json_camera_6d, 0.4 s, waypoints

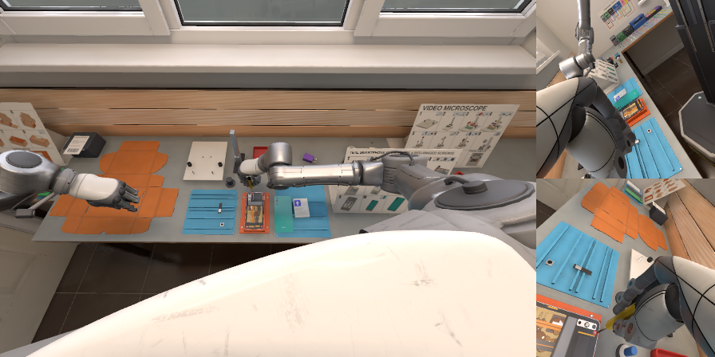R -72 18 802, 0 48 88, -97 -22 12, 4, tips 17 38 134, 26 58 135, 8 59 135, -11 38 70. L -407 89 590, 17 49 85, -98 9 15, 0, tips 23 -48 87, 19 -52 135, 6 -47 80, -11 -44 71. Base. Head -18 60. Camera 830, 0 -50 -87
{"right": {"position": [-0.072, 0.018, 0.802], "rotation": [-0.254, 0.847, -0.467, -0.967, -0.222, 0.123], "gripper": 0.004, "thumb": [0.017, 0.038, 0.134], "index": [0.026, 0.058, 0.135], "middle": [0.008, 0.059, 0.135], "ring": [-0.011, 0.038, 0.070]}, "left": {"position": [-0.407, 0.089, 0.590], "rotation": [-0.001, 0.866, -0.500, -0.985, 0.085, 0.150], "gripper": 0.000, "thumb": [0.023, -0.048, 0.087], "index": [0.019, -0.052, 0.135], "middle": [0.006, -0.047, 0.080], "ring": [-0.011, -0.044, 0.071]}, "base": [0.000, 0.000, 0.000], "head": [-0.315, 1.046]}

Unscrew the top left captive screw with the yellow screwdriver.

{"right": {"position": [-0.073, 0.017, 0.802], "rotation": [-0.398, 0.812, -0.427, -0.918, -0.350, 0.188], "gripper": 0.000, "thumb": [0.020, 0.055, 0.128], "index": [0.024, 0.050, 0.132], "middle": [0.006, 0.048, 0.130], "ring": [-0.011, 0.038, 0.070]}, "left": {"position": [-0.409, 0.089, 0.591], "rotation": [-0.001, 0.866, -0.501, -0.985, 0.085, 0.150], "gripper": 0.000, "thumb": [0.023, -0.048, 0.087], "index": [0.018, -0.052, 0.135], "middle": [0.006, -0.047, 0.080], "ring": [-0.011, -0.044, 0.071]}, "base": [0.000, 0.000, 0.000], "head": [-0.313, 1.046]}
